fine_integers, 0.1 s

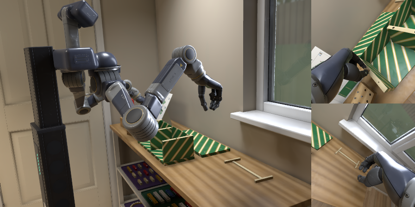R 403 -449 1093, 0 0 -100, 99 -17 0, 14, tips 15 32 125, 23 61 126, 6 61 126, -10 40 66, -22 39 60. L 506 196 917, 2 1 -100, -87 50 -2, 0, tips 16 -38 124, 16 -56 126, 6 -45 62, -10 -43 56, -22 -41 51. Base. Camera -341 -1223 1330, 53 83 -20, 83 -55 -6
40328,-44902,109299,-24007,-20209,-41,1419,1500,3214,12454,2325,6131,12554,615,6135,12555,-995,4027,6602,-2157,3885,5956,50587,19625,91669,-15606,26976,-100,0,1586,-3819,12416,1602,-5591,12551,649,-4518,6230,-991,-4299,5578,-2179,-4132,5123,0,0,0

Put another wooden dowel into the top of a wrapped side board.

40364,-44903,109280,-24008,-20210,-33,1458,1469,3224,12479,2322,6126,12555,614,6150,12562,-998,4032,6590,-2098,3896,5896,50570,19620,91409,-15574,26929,-64,1,1733,-5002,12023,1818,-4512,12183,645,-4520,6220,-1004,-4276,5566,-2140,-4136,5140,7,14,-1
